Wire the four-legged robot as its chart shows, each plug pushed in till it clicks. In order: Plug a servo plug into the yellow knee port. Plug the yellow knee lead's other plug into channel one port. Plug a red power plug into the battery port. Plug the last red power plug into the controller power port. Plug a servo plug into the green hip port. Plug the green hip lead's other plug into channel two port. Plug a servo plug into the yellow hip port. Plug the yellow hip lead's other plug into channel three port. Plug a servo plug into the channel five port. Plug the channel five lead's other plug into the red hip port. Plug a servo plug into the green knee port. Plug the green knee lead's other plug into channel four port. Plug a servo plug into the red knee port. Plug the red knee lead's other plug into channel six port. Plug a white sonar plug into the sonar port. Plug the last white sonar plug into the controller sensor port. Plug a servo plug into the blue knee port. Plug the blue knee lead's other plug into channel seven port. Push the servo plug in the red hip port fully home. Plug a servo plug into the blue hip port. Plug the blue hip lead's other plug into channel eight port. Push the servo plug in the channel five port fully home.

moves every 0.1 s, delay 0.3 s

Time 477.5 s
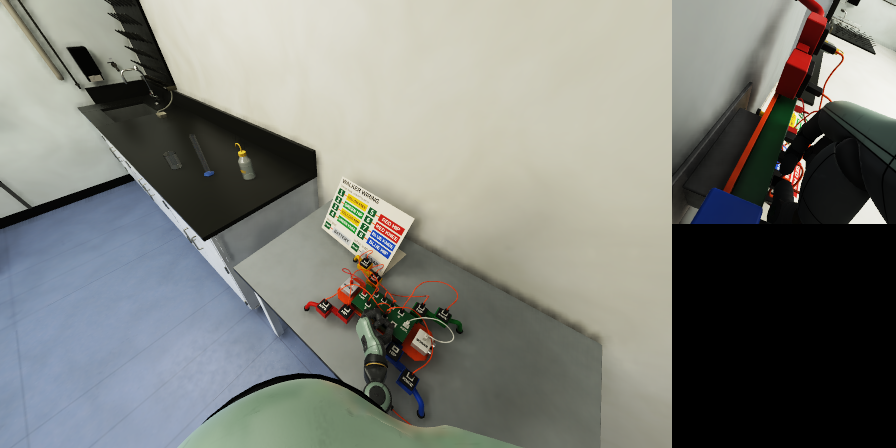C544 R536692333569524569431493572003t521540629i525569631m508554576r486552567e462662211 E476544

R501484502490489511500t500501500m500499506r500499506
R504489503488490513500m500499505r500498505
R504490503484493513500r500499503
R503489503481496513500
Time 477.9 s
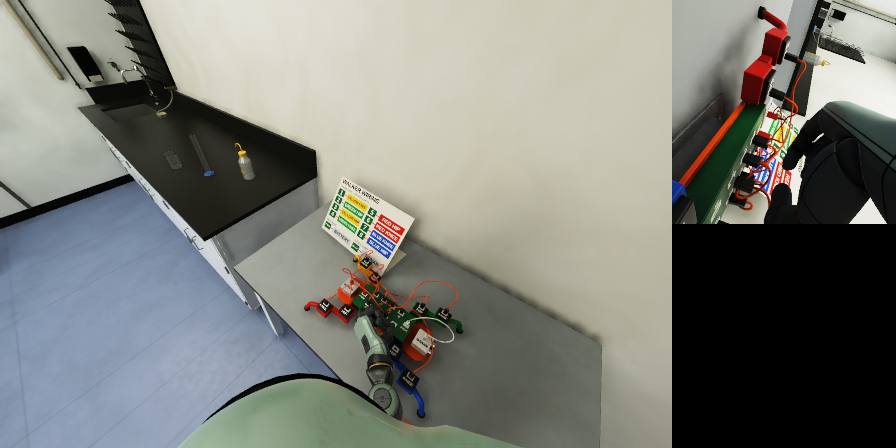C544 R533682330558534574424491564009t522536629i524576631m508553585r486550575e458661213 E476544

R503490504480501512500m500500501
R503491505479506511500
R503491505480510510500
R503491505481515508500
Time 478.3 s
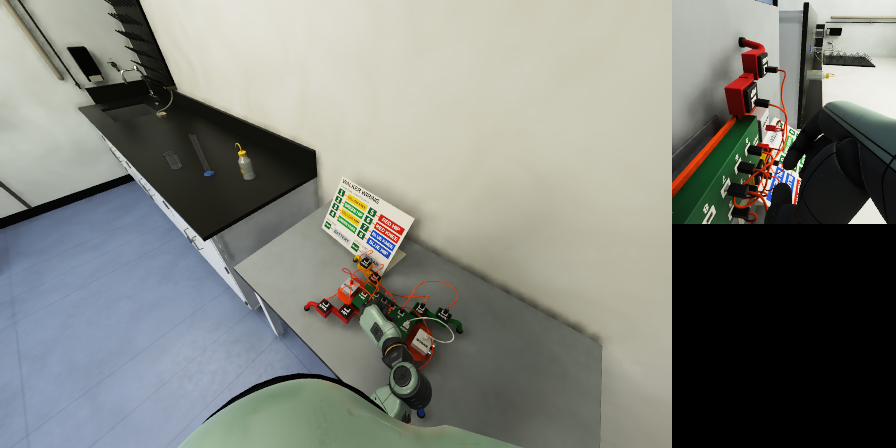C544 R533679331543561566421491560008t522537629i524576631m508552589r486548579e469666224 E476544

R503492505482519507500
R503492505484523506500
R503492505487527506500
R503492505491529505500
